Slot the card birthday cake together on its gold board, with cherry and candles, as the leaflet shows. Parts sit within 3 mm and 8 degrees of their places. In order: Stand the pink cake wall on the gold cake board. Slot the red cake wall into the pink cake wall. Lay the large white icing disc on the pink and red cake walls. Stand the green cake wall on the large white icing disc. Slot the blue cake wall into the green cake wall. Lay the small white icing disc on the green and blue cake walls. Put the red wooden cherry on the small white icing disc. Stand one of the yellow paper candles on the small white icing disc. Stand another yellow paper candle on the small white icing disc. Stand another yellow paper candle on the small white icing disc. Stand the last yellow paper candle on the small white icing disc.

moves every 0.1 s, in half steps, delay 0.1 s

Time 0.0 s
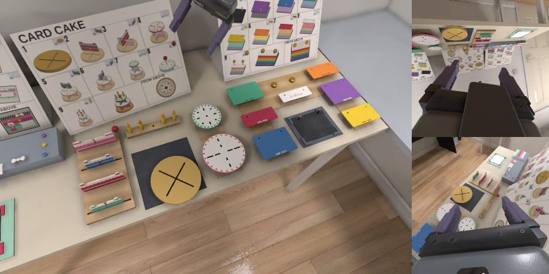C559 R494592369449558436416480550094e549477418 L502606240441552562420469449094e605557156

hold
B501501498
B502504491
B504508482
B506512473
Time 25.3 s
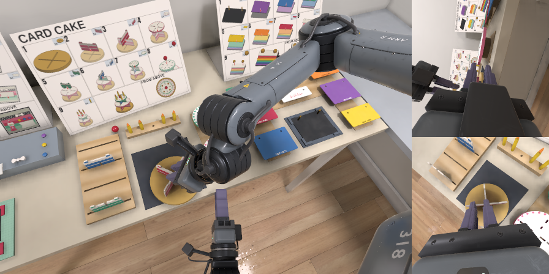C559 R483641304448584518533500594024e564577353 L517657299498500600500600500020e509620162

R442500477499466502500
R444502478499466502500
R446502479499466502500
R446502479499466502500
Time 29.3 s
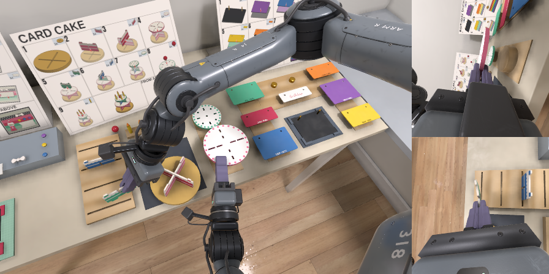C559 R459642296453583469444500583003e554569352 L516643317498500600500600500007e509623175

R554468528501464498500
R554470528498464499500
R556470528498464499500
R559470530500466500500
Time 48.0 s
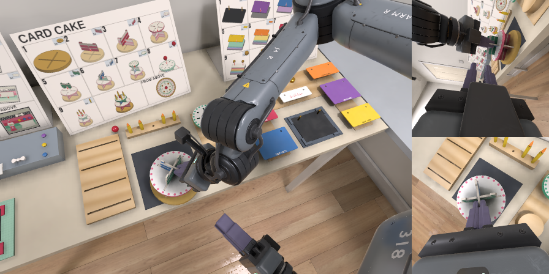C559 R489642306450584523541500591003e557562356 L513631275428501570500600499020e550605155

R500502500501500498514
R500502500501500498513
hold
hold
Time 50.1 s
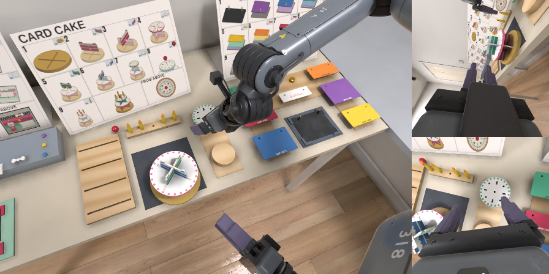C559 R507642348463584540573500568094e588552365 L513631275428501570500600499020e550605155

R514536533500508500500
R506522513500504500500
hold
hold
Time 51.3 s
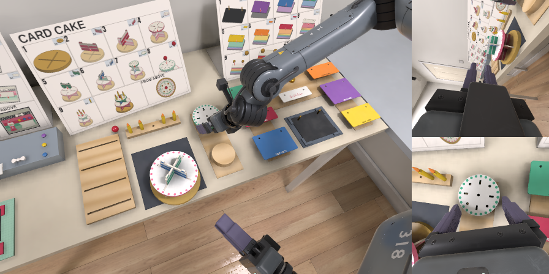C559 R512656356467584543579500561094e592558364 L513631275428501570500600499020e550605155

R497514501
hold
hold
R499498502500500500476
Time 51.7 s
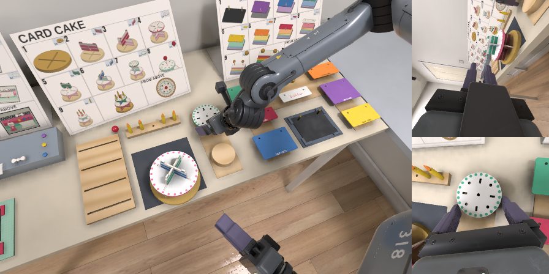C559 R511659356467584543579500561094e591559364 L513631275428501570500600499020e550605155

hold
R500500500
hold
hold
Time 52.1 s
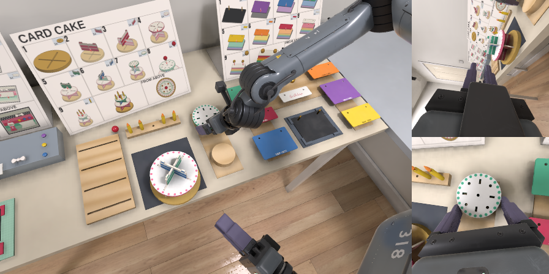C559 R511659356467584543579500561090e591559364 L513631275428501570500600499020e550605155

R500490500e499492502
R501478498e499484504
R495462490500494500500
R489452477500488500500
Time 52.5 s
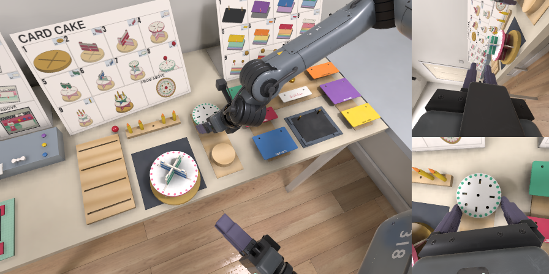C559 R511656356467584543579500562090e591557364 L513631275428501570500600499020e550605155

R479444458500480500500
R473442439500472500500
R469446432500466500500
R469456432500466500500
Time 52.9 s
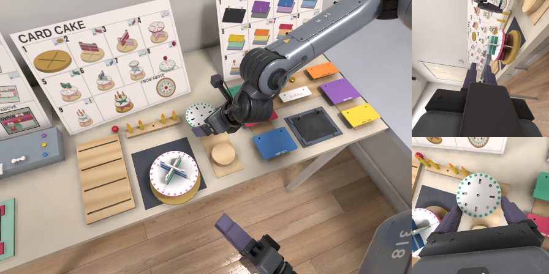C559 R507644347461584537569500573090e590553365 L513631275428501570500600499020e550605155

R469462432500466500500
R469466432500466500500e470486502
R470468430500466500500e464484500
R469472425498466499500e460486500
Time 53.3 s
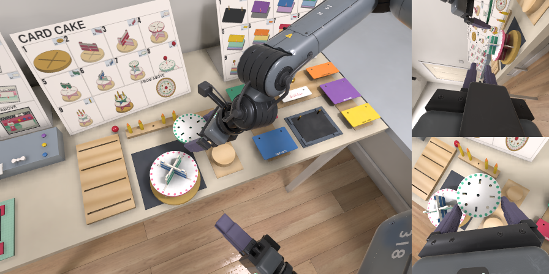C559 R500635330452584524544499590090e585550365 L513631275428501570500600499020e550605155

R465482419498466499500
R466492418500468500500
R472508430500474500500
R481526453500482500500
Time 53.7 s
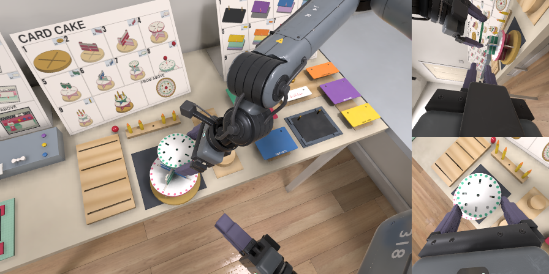C559 R492631312447584511520500598090e573549364 L513631275428501570500600499020e550605155

R492528476499490502500
R498518493499496502500
R501508498
R500502500
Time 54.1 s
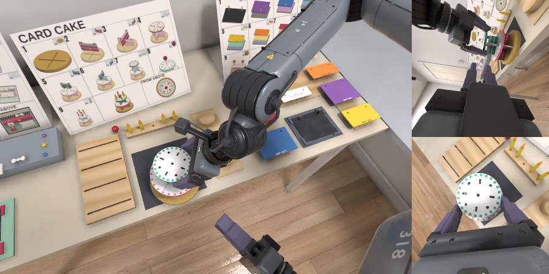C559 R491636308446584508514500599090e570553362 L513631275428501570500600499020e550605155

hold
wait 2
R500502500500498500500
R502504501
R502508501501500498500
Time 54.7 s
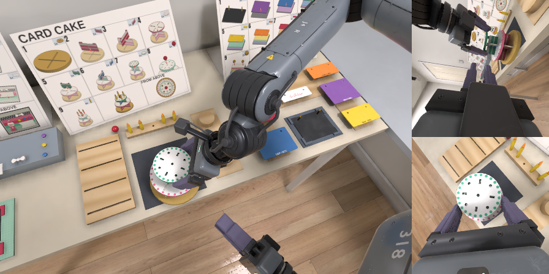C559 R490637307446584507513500599090e570554363 L513631275428501570500600499020e550605155

R500510500
R500510500
R500510500
R499506502
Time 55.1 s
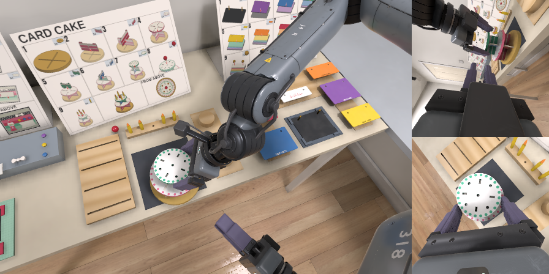C559 R491639307447585507513499599090e570555362 L513631275428501570500600499020e550605155

R499502502
hold
hold
R500502500500500500514
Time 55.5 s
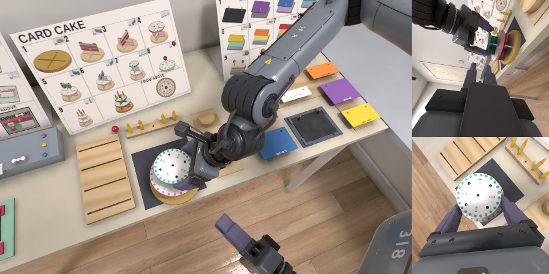C559 R491639308447584507513500599090e571555362 L513631275428501570500600499020e550605155

hold
hold
hold
R500496500
R503488499
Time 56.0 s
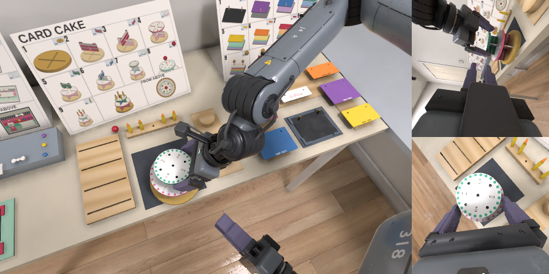C559 R491640308447584507513500599094e571555362 L513631275428501570500600499020e550605155

R506480500
R509472499
R501466504500502500500e491472501
R474464520502510501500
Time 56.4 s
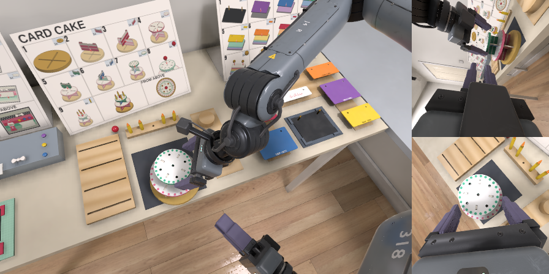C559 R492636308447584507513500599094e571553363 L513631275428501570500600499020e550605155

R449468537502520501460
R432482548502528501460
R425496554501532503460
R428504553501534503500
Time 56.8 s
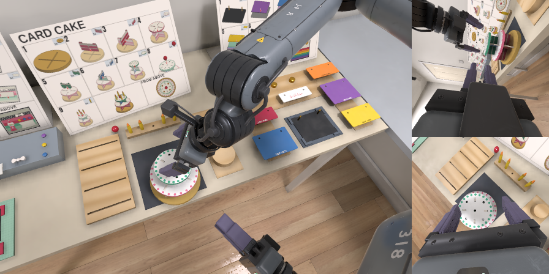C559 R484629313447584514524499597094e563548361 L513631275428501570500600499020e550605155

R436508549501534503460
R439510546501536503463e441502470
R441512545504536501500
R442512543503534503500
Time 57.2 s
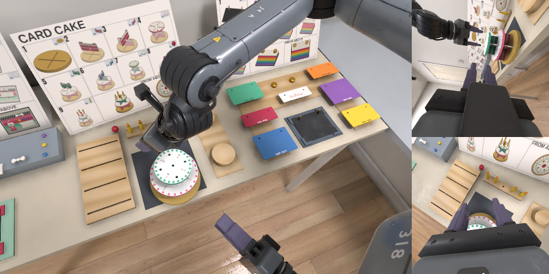C559 R469630325451583527548499588054e551549356 L513631275428501570500600499020e550605155

R445516542501534503500
R446520544501534503500
R442522543503534503500
R442526543504534501500
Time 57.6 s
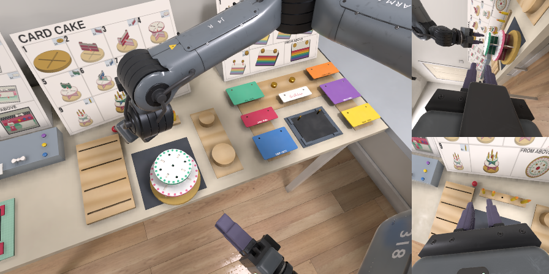C559 R456634335460582541570499572029e539552348 L513631275428501570500600499020e550605155

R442532543502534501500
R440538544501532503500
R445546540503528503500
R459548530503522503500
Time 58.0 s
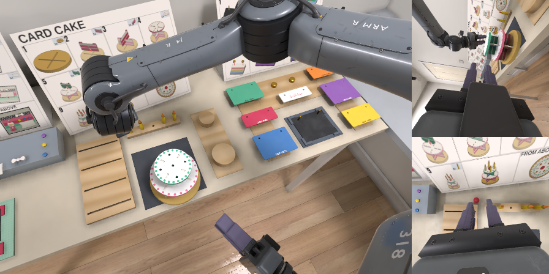C559 R441641346472581552588499548029e525558334 L513631275428501570500600499020e550605155

R474544518501516503500
R488530510
R497516503502502501500
hold
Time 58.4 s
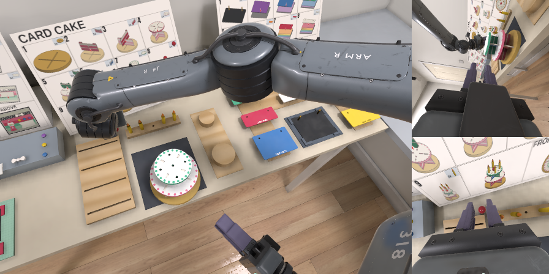C559 R435650350478580556593500536029e518564321 L513631275428501570500600499020e550605155

hold
hold
R497516501
R498532499
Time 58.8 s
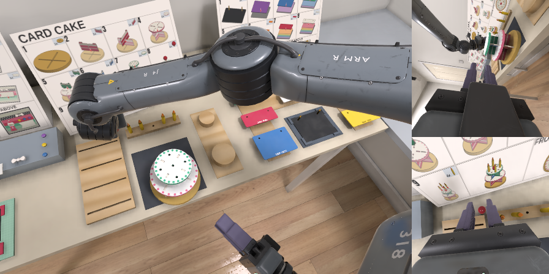C559 R435651350478580556593500536029e518564320 L513631275428501570500600499020e550605155

R499532497
R501524498
R500520500500500500500
R498518499
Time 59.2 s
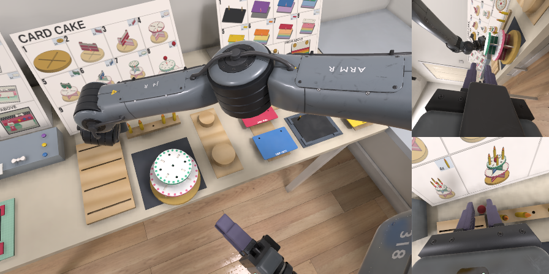C559 R435657350478580556593500536029e517568316 L513631275428501570500600499020e550605155

hold
R500502500
hold
R500500500500500500471
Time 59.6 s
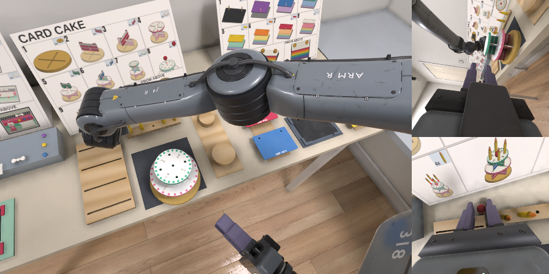C559 R434660350478580556593500536029e517570314 L513631275428501570500600499020e550605155

R500500500
hold
hold
hold
hold
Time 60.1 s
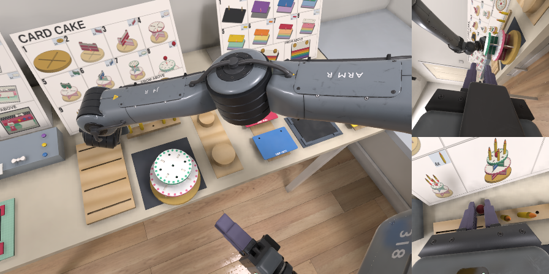C559 R434660350478580556593500536021e517570314 L513631275428501570500600499020e550605155

R500498500
R500488500
R500476500
R503462499500496500500
R506450494500490500500
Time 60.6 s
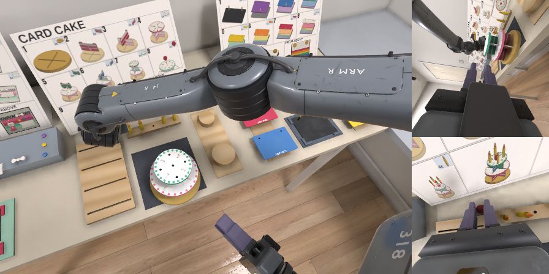C559 R434657350478580556593500536020e517568316 L513631275428501570500600499020e550605155

R517438487500482500500
R528430476498476499500
R542432466498470499500e549448581
R552440457501466498500
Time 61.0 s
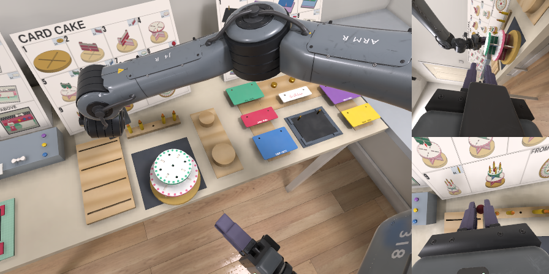C559 R438643347471580553588500548020e524559332 L513631275428501570500600499020e549605155

R557452453501464498500
R558462451498464499500
R559470449498464499500
R559474447500464500500
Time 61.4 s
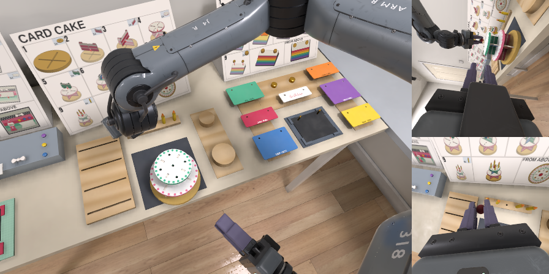C559 R450632337458580543572500570020e537550347 L513631275428501570500600499020e549605155

R562480446500464500500
R565484445499464497500
R570490440499464497500e552484532
R574494435500464500500
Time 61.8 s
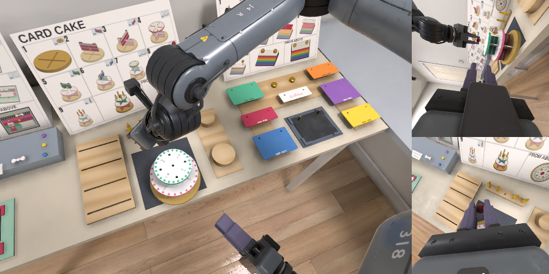C559 R464627325448580530550500586020e549547356 L513631275428501570500600499020e549605155

R574504437500468500500
R566514445498474499500
R548520462498482499500
R524520481500490500500
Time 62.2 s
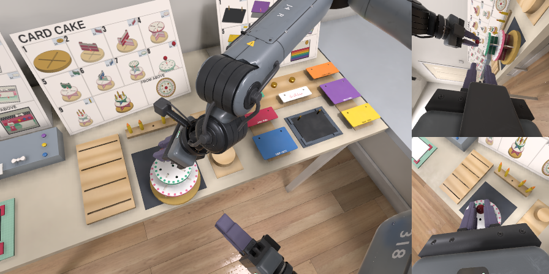C559 R480627312442580517528500596020e560547360 L513631275428501570500600499020e550605155

R509514493
R503506499
hold
hold
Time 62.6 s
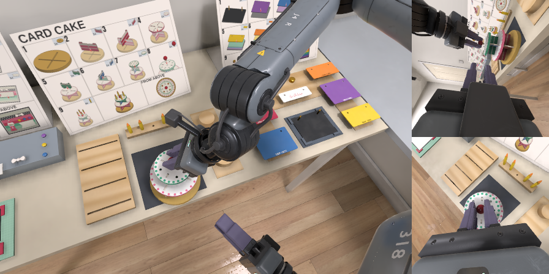C559 R483630309442580514524500597020e563549361 L513631275428501570500600499020e550605155

R498502499
R500506500
R502508501
R502510501
R500512500
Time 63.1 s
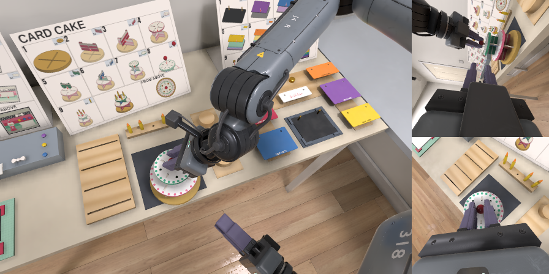C559 R483631309442580514524500597020e563550361 L513631275428501570500600499020e550605155

R501512498
R501510498
R500506500
hold
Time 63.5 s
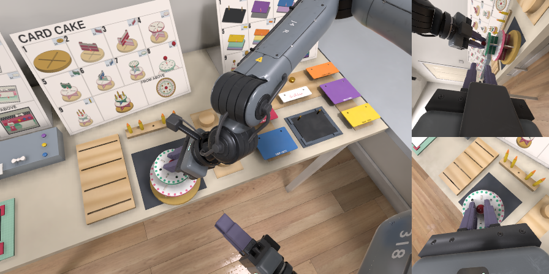C559 R484633309442580515524500597020e563551361 L513631275428501570500600499020e550605155

hold
R500502500500500500514
R500502500500500500510
hold
hold
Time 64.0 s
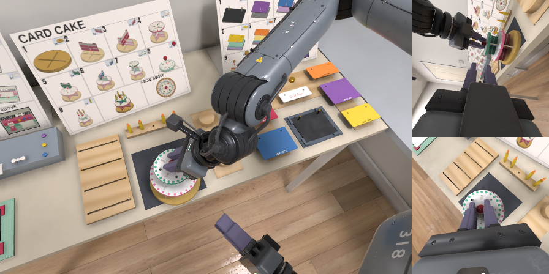C559 R483634309441580515524500597020e563551361 L513631275428501570500600499020e550605155

R500496500
R500480500
R501466504e498472506
R498464523500498500500
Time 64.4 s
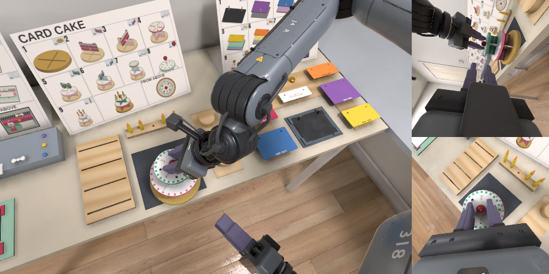C559 R484632309442580514524500597030e563551361 L513631275428501570500600499020e550605155

R496470545500496500494
R497486569498494499500
R495504585499492497500
R495516592501492498500
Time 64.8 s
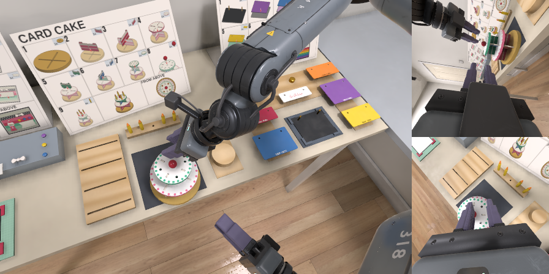C559 R483626318441580512521500598026e572545364 L513631275428501570500600499020e550605155

R495524592500490500500
R495530590498490499500
R495534590501490498500
R497538586501490498500
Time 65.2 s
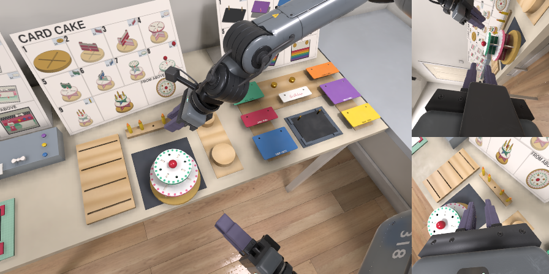C559 R482630336442581509515500599024e585546366 L513631275428501570500600499020e550605155

R497542580498492499500
R497544567500494500500e496510499
R497542550500496500500
R499532527500498500500
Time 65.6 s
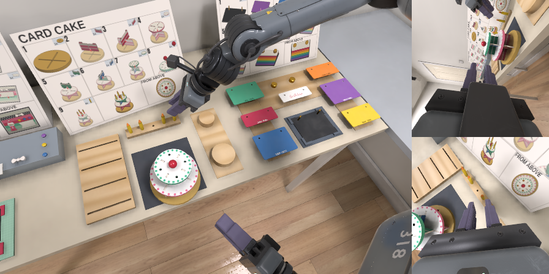C559 R481639355442582504509501600024e587548365 L513631275428501570500600499020e550605155

R500522511
hold
hold
hold
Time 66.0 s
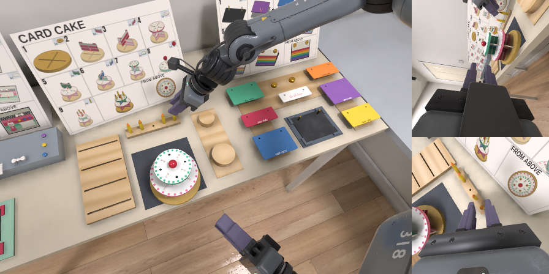C559 R481646360442582504507501600024e585550365 L513631275428501570500600499020e550605155

R500500500
R500504500
R500520500
R500534500
R501536498
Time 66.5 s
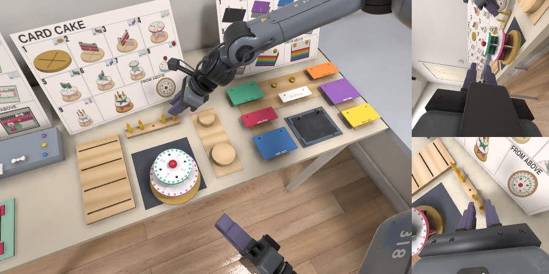C559 R481647360442582504507500600024e585551365 L513631275428501570500600499020e550605155

R498530499
R500524500
R500518500
R500510500
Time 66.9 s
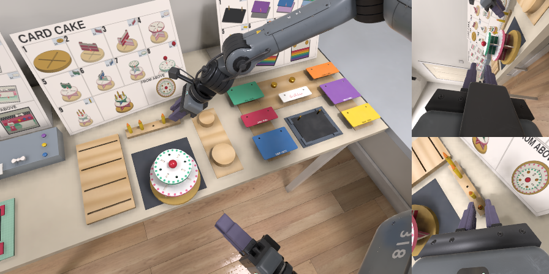C559 R480654360442582504507500600024e583555364 L513631275428501570500600499020e550605155

hold
R500500500
R500500500500500500476
hold
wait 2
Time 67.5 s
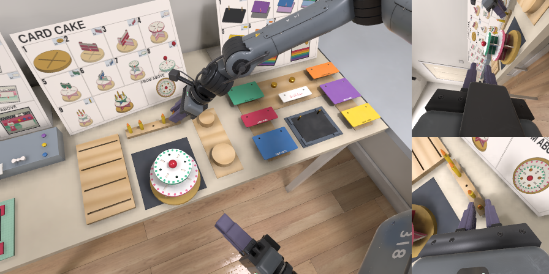C559 R480656360442582504507500600024e583556364 L513631275428501570500600499020e550605155

hold
hold
R500498500
R500488500
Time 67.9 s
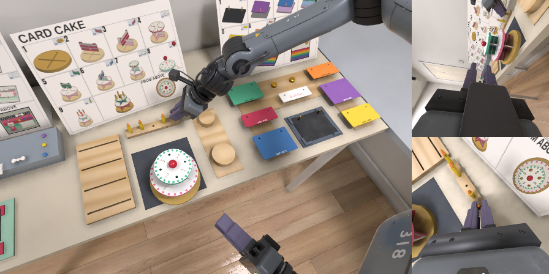C559 R480656360442582504507500600010e583556364 L513631275428501570500600499020e550605155

R501474496
R502462482
R504454465
R507444445
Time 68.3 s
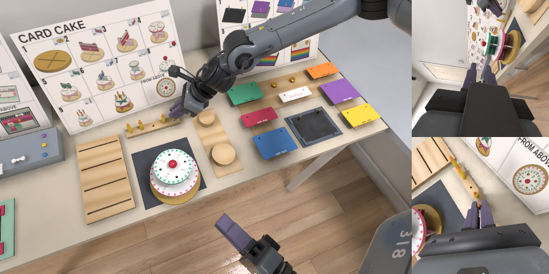C559 R481649357442582504507500600010e584553365 L513631275428501570500600499020e550605155

R508438431e507468505
R507438426
R509442422
R508444418
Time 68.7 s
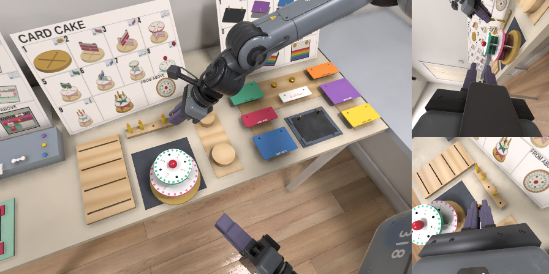C559 R483635342442581504507500600010e587547365 L513631275428501570500600499020e550605155

R509446416
R509450416
R510456414
R509464410e439476493
